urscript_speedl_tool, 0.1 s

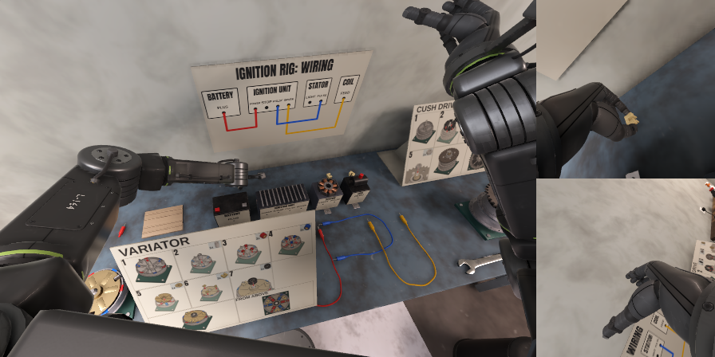R 239 86 385, -51 -17 84, 86 -4 51, 81, tips 13 -10 103, 18 89 104, 3 90 105, -11 90 102, -24 88 86. L -110 643 480, 0 100 1, 33 1 -94, 8, tips 12 -24 104, 13 -51 105, 5 -37 60, -8 -34 53, -18 -33 48. Base. Camera 674, 0 78 62, 100 0 0

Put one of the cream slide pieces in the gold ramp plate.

speedl(in_tool([0.000, 0.000, 0.000, 0.00, 0.00, 0.00]), a=5) # right
rq_move(0) # right
set_thumb([0.000, 0.000, 0.000]) # right
set_index([0.000, 0.000, 0.000]) # right
set_middle([0.000, 0.000, 0.000]) # right
set_ring([0.000, 0.000, 0.000]) # right
set_little([0.000, 0.000, 0.000]) # right
speedl(in_tool([0.007, 0.003, -0.203, 0.00, 0.00, 0.00]), a=5) # left
rq_move(255) # left
set_thumb([0.000, 0.000, 0.000]) # left
set_index([0.000, 0.000, 0.000]) # left
set_middle([0.000, 0.000, 0.000]) # left
set_ring([0.001, -0.003, -0.013]) # left
set_little([0.000, 0.000, 0.000]) # left
set_base([0.000, 0.000, 0.00])
